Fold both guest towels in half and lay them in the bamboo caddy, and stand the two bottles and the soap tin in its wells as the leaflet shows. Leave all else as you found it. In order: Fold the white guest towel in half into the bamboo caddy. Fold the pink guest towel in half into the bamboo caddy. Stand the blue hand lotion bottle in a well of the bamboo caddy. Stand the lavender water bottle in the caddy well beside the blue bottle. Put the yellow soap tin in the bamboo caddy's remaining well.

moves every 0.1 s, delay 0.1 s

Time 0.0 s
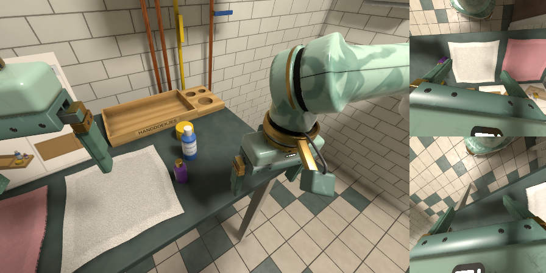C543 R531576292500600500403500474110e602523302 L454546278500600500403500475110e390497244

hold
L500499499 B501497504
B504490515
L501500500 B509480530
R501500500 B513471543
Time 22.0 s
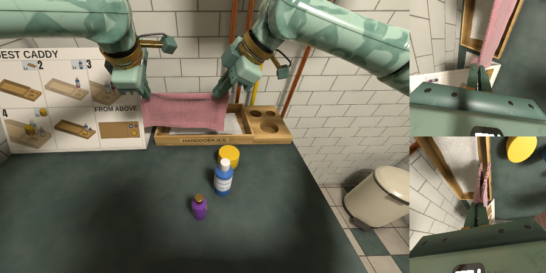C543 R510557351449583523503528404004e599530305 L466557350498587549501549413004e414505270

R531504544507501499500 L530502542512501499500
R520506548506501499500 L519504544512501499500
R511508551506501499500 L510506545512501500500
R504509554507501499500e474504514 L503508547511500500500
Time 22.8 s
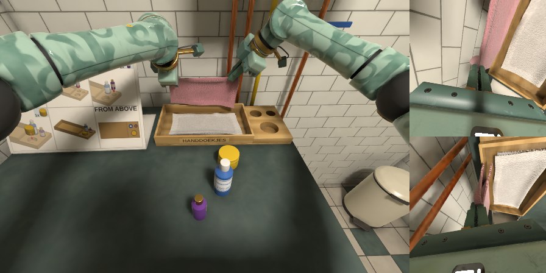C543 R522563387450580534503541409004e590536310 L478562383502572570501570428004e439523283

hold
hold
L498499500
hold
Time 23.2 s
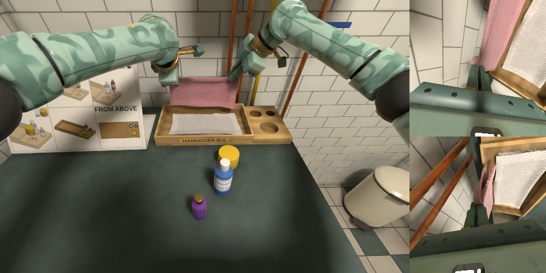C543 R522563387450579535503542409004e589537310 L478562384501571571501571429004e439523283

hold
hold
hold
hold
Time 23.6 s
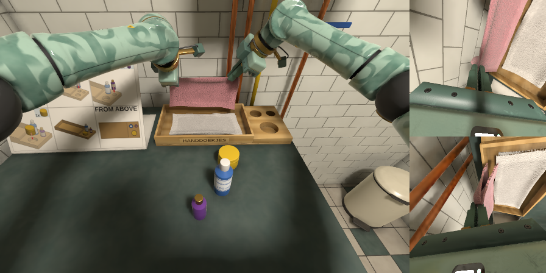C543 R522563388450579535503542409004e589537310 L478562384501571571501571429004e439523283

hold
hold
hold
hold
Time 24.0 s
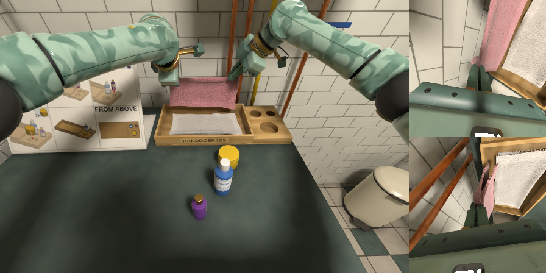C543 R522563388450579535503542409004e589537310 L478562384501571571501571429004e439523283

hold
hold
hold
hold
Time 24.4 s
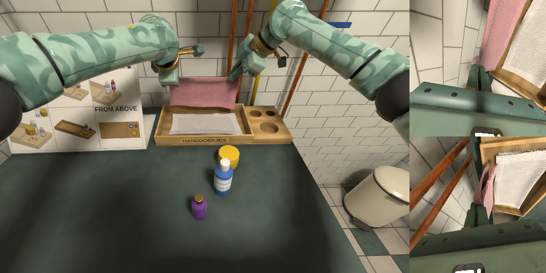C543 R522563388450579535503542409004e589537310 L478562384501571571501571429004e439523283

hold
R499511495 L498511496499500500500
R499524490499500500500 L498524491497500500500e492503500
R500530481497500500500 L499530483491499500500
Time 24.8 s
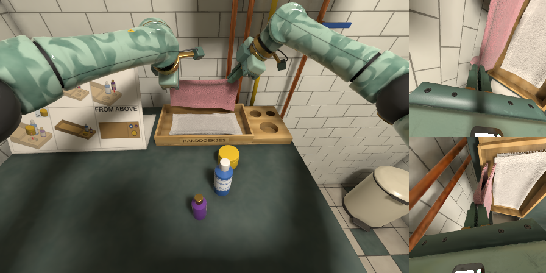C543 R522566386450580535503542409004e590538310 L478565383501572570501570428004e439523283

R500528472494501500500 L499528475486499500500
R500526466493501500500 L499527470483499500500
R500527465493500499500 L498527468482500500500
R500528466492500499500 L499528469481500500500
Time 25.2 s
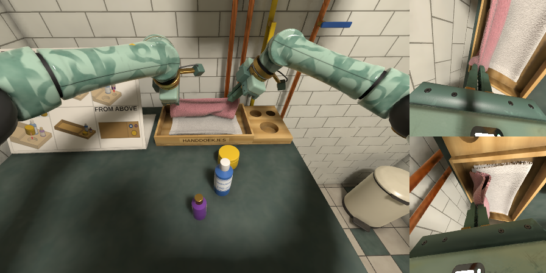C543 R522578374451582529502534406004e598543307 L478578372501584554502554416004e436525283

R500528466492500500500e514505491 L499528469481500500500
R500528465492500500500 L499526468482499500500
R500526466492500500500 L499525469483499500500
R500521475494500500500 L499519477486500501500
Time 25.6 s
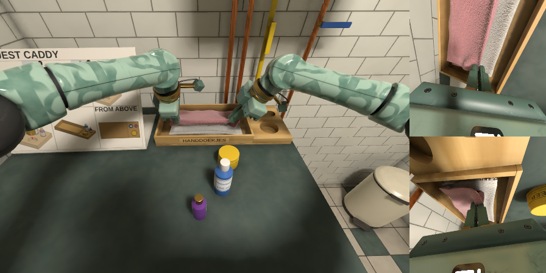C543 R523590360451585520502524403004e604546303 L478590359502595531502531405004e435529284

R500513485496500500518 L499513486490500501518
R500507492497500499500 L499506492
R499503496 L498503496
hold
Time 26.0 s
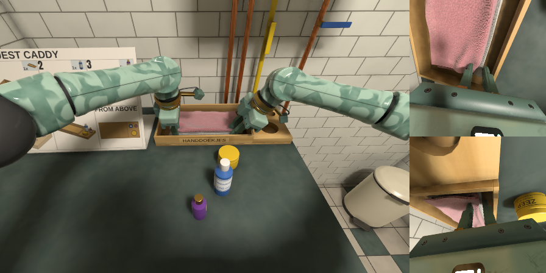C543 R523595355451586516503519402022e607548300 L478595354501598520502520402022e436532284

hold
L501499499
hold
hold
hold
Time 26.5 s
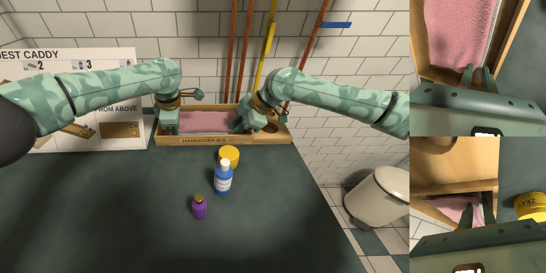C543 R523595355451586515503519402022e606548301 L478595354501598519502519402022e436532284

R500479497 L500478497
R500459494 L500457495
R500451489500500498500 L498450491e494469494
R498454485500500496500 L495458487e490471493
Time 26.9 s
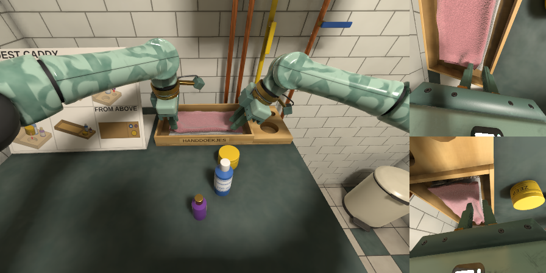C543 R523582352452586515503519402022e607542301 L478581352501598520502520402022e434524283

R496461479499499490500 L489468480
R494468471499497485510 L485477473
R492476465499496482500 L482484468
R493484463498496481520 L481488467
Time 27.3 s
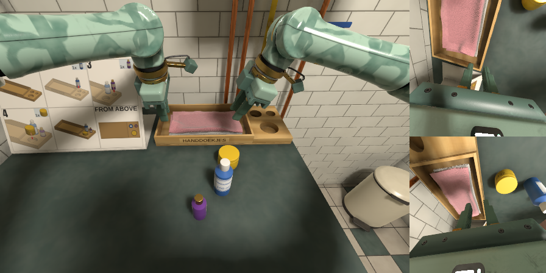C543 R521569343466593514508518402032e604534302 L473571344501598520502520402022e426516279

R494492463498496481500 L481491467
R493498463499496481516 L481492466
R493501463499496481500 L481494466498500499500e473482477
R493501463498497481507 L480495466e477480476
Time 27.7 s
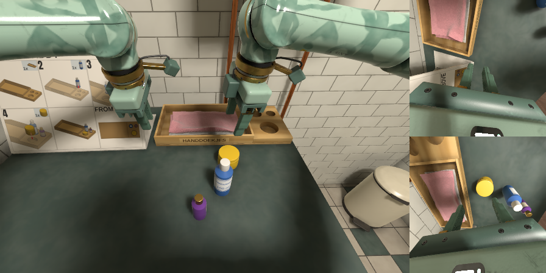C543 R519566327492599511518513402063e595522306 L465567329501598520502520402022e412509271

R494503464498497481500 L481496466497500500500e479481475
R494504464499496481500 L481498465495500500500e481486477
R494506464499496481500 L481499465494500500500
R494507466498497482500 L482500467494500500500
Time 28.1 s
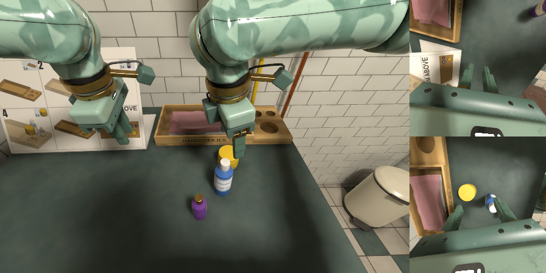C543 R516568312520598510525505403070e580510307 L456566315502599516502515401022e402501261

R496504479499498489500 L488501479
R499501492499499496500 L496501492498500500500
hold
hold
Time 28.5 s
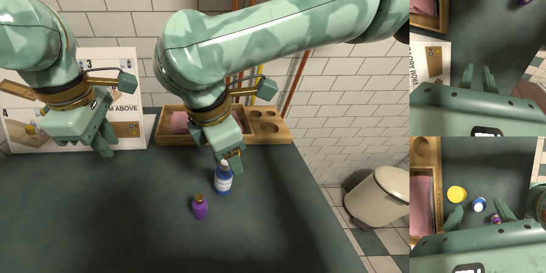C543 R515569305533594510528500404070e567504307 L452566308502599511502511401022e396500255

hold
hold
R501519500
R501539500
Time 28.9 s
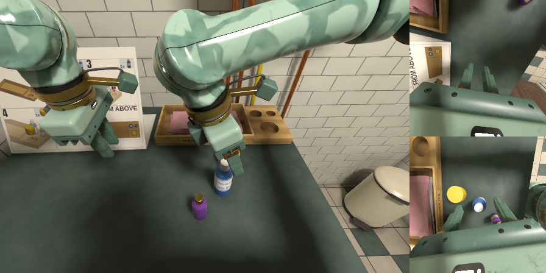C543 R515570305533594509528500404070e568504307 L452566308502599511502511401022e397500255

R500547500
R500543500
R501530499
R500517499
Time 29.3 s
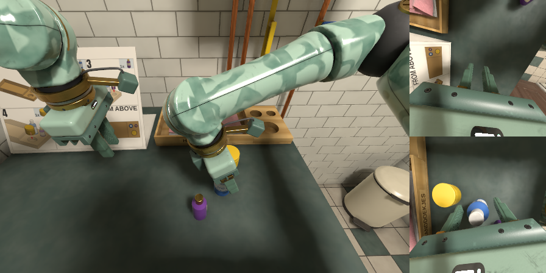C543 R515590305533594509528499404070e565518312 L452566308502599511502511401022e397500255

R500507500
hold
hold
hold
R500499499501500500467
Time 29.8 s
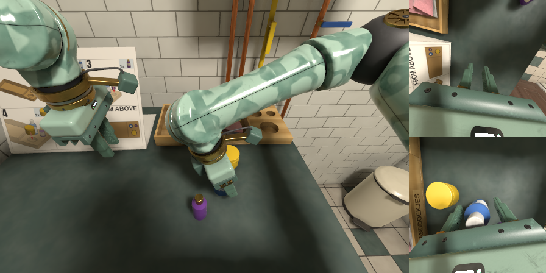C543 R515592305533594509528500404070e565519313 L452566308502599511502511401022e397500255

hold
R500500499
hold
hold
R501499500
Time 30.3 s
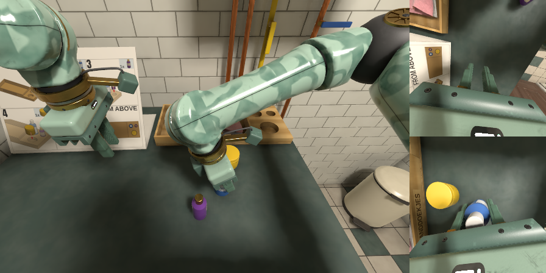C543 R515592305533594510528500404041e565519313 L452566308502599511502511401022e397500255

R502487502
R503465505500499500500
R505450509500498500500
R506448512500498500500
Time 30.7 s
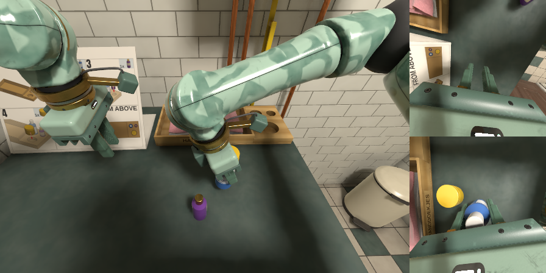C543 R516582306532594510529500404041e567514311 L452566308502599511502511401022e397500255

R510458519500497500500
R514470527500496499500
R519482536500495499500
R522492544500495500500
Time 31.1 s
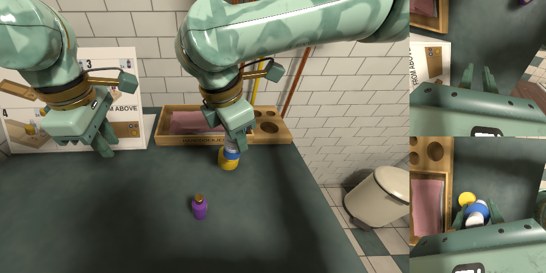C543 R521566316532594511534500406041e574505306 L452566308502599511502511401022e397500255

R525498548501495500500e522523505
R526500550501494499500e519523505
R525501550501494499500
R525500549501494500500
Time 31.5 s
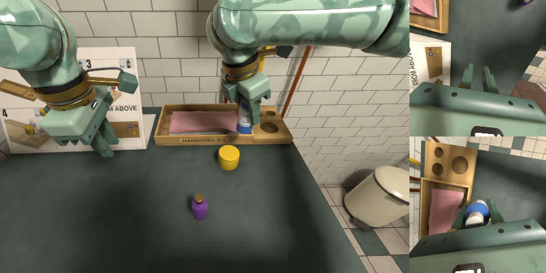C543 R531565337531594513542499409041e582512307 L452566308502599511502511401022e397501255

R526500550501494500500
R525500550501494500500
R524500549501494500500
R524500549502494500500
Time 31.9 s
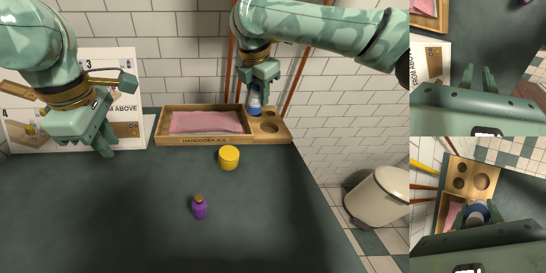C543 R542566359529594516549499413041e585521309 L452566308502599511502511401022e397501255

R523505546502494499500
R520515539501495499500
R515528529501495499500
R509542519501496500500
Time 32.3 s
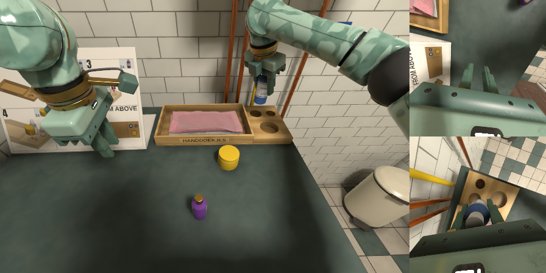C543 R551570377528594518556499417041e582529312 L452566308502599511502511401022e397500255

R504539510501497500500
R501521504
hold
hold
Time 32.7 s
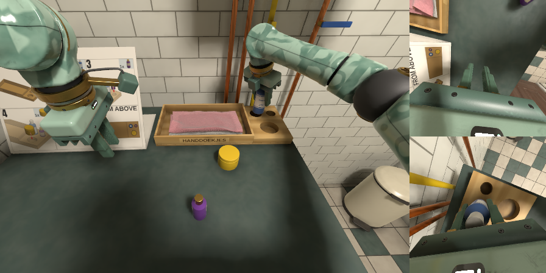C543 R553582381528594520559500419041e581538313 L452566308502599511502511401022e397500255

hold
R497499500
R495499501
R496501500 L500499499
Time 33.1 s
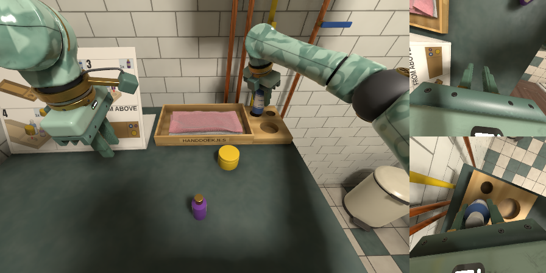C543 R552582382528594520559500419041e580538313 L452566308502599511502511401022e397501255

R499503499
R500505499
R500507500
R500508500
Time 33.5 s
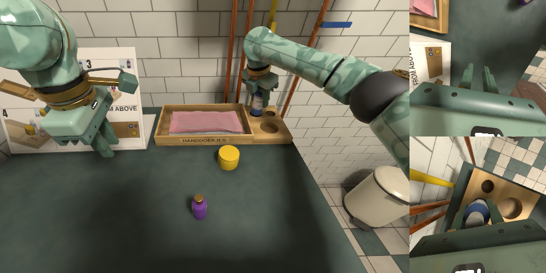C543 R551584382528594520559500419041e580539313 L452566308502599511502511401022e397500255

R500509499
R500510499
R500510499
R500505499
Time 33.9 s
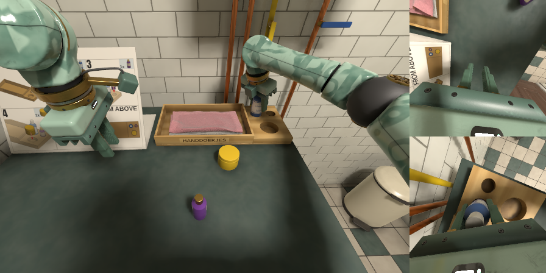C543 R551589382528594520559500419041e580541313 L452566308502599511502511401022e397500255

R500501499
hold
hold
R500499499500500500514
R500497499
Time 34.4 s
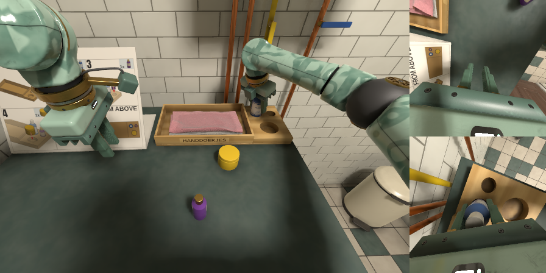C543 R551590382528594520559500419041e580542313 L452566308502599511502511401022e397500255

R500495499
R500490500
R500472500
R500453499
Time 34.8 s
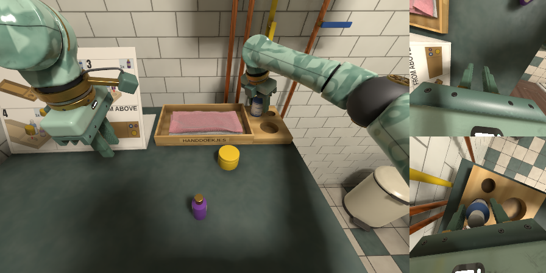C543 R551587382528594520559499419055e580541313 L452566308502599511502511401022e397500255

R499446497
R497450494500498500500
R488466480500494500500
R480483465500489500500
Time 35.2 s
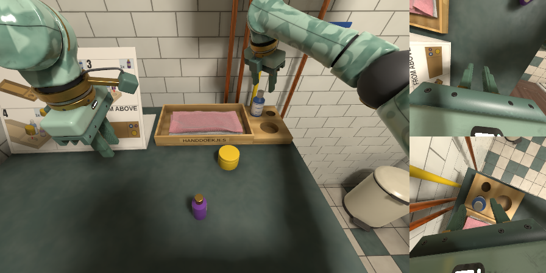C543 R550566380527594521561500421055e579531313 L452566308502599511502511401022e397500255

R475493455500487500500
R473497452500486500500
R473501451499486500500
R473503451499486500495
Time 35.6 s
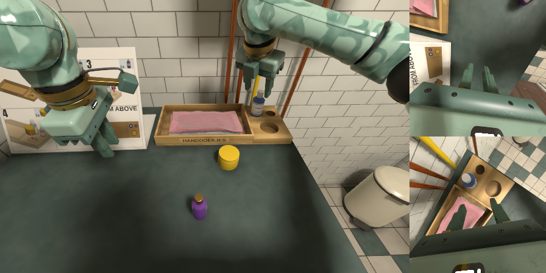C543 R539563361523594527575501434055e587527310 L452566308502599511502511401022e397501255

R472505451499486500500
R472507451499486500500
R471509451499486501500
R472510451499486501495
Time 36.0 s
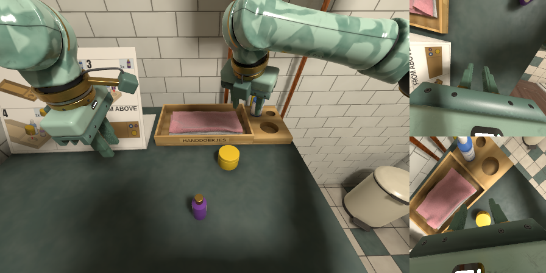C543 R528565340517594531587500451050e589524309 L452566308502599511502511401022e397501255

R472510450499485500500
R471510450499485500500
R471510451499486500500
R471511451499486500493
